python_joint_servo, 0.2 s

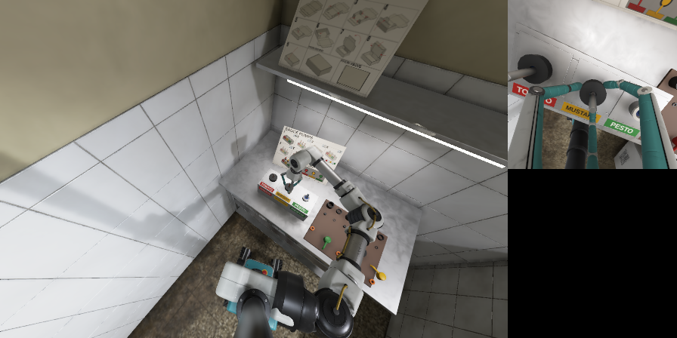R joints 78 27 -76 82 -102 96 -13, 561 -44 144, 0 0 -100, -40 -92 0, 48, tips 0 -29 199, 28 15 199, -26 16 199. Torso joints 434. Base. Camera 51 15 1095, 51 17 -85, 31 -95 0
arm.servo_j([1.366, 0.467, -1.335, 1.436, -1.783, 1.678, -0.223])
arm.gripper.move(0.048)
arm.move_thumb(0.000, -0.029, 0.199)
arm.move_index(0.028, 0.015, 0.199)
arm.move_middle(-0.026, 0.016, 0.199)
torso.move(0.434)
base.move(0.000, 0.000, 0.000)

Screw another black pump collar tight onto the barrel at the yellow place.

arm.servo_j([1.346, 0.464, -1.303, 1.438, -1.804, 1.697, 0.331])
arm.gripper.move(0.033)
arm.move_thumb(0.000, -0.017, 0.196)
arm.move_index(0.009, 0.008, 0.194)
arm.move_middle(-0.011, 0.005, 0.195)
